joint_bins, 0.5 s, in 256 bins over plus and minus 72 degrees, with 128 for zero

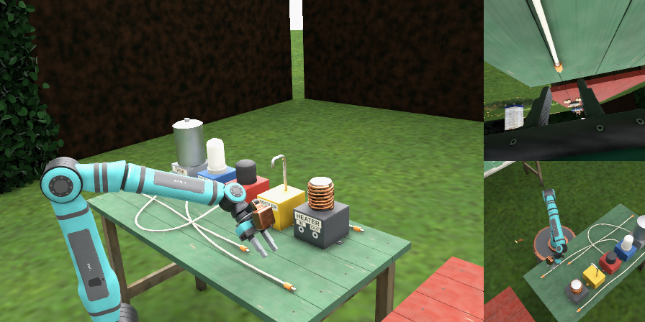R joints 37 -12 123 -52 54 87, 398 -436 99, -10 -72 -68, 99 -14 0, 40. Camera -645 -1195 882, 73 59 -33, 61 -79 -7

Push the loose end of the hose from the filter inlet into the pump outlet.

129 128 128 129 128 128 94
